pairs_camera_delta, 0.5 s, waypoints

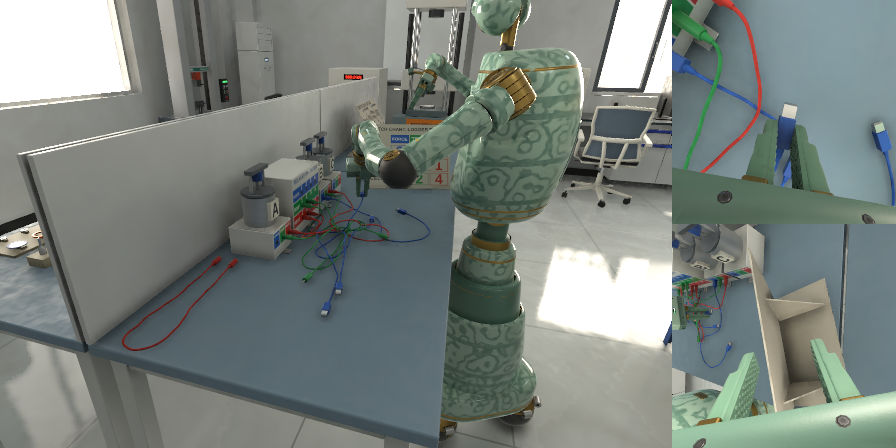R 331 -517 1657, -51 86 -9, 0 10 99, 50. L 87 -106 1295, -1 79 62, 100 -2 5, 14. Base. Camera 499, 1 -92 -40

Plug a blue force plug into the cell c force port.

R: position x=+0 y=+0 z=+0 | L: position x=-6 y=-28 z=+56 rotation rx=+2.3 ry=-28.3 rz=-11.7 grip=-14 | base forward=+0 left=+0 turn_left=+0.0
